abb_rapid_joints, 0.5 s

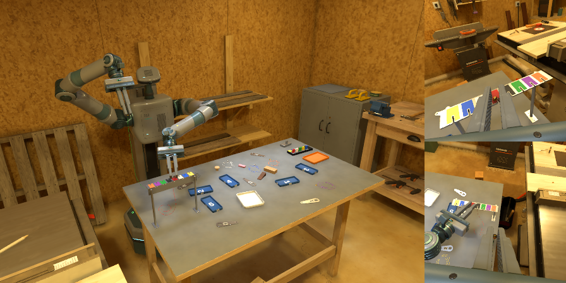R joints 146 43 -108 89 -75 87 43, 640 -304 492, 58 0 -82, 1 -100 0, 9. L joints 103 0 -104 78 37 -53 -94, 835 -183 216, 86 -31 -40, -34 -94 0, 15. Torso joints 592. Base. Camera 1998 -636 909, -80 46 -39, 51 86 -3
T_ROB_R: MoveAbsJ [146.0,43.3,-107.5,89.4,-75.2,87.1,43.0], vmax, fine, tool0;
T_ROB_R: g_MoveTo 8.8;
T_ROB_L: MoveAbsJ [103.0,0.4,-104.2,78.0,37.3,-53.2,-94.2], vmax, fine, tool0;
T_ROB_L: g_MoveTo 14.7;
Set_torso [592.1];
Set_base [0.0,0.0,0.0];

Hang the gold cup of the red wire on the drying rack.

T_ROB_R: MoveAbsJ [146.2,43.3,-107.5,89.5,-75.1,87.2,43.1], vmax, fine, tool0;
T_ROB_R: g_MoveTo 6.2;
T_ROB_L: MoveAbsJ [106.0,3.9,-103.6,88.0,37.9,-58.6,-90.0], vmax, fine, tool0;
T_ROB_L: g_MoveTo 14.8;
Set_base [0.0,-0.1,0.0];
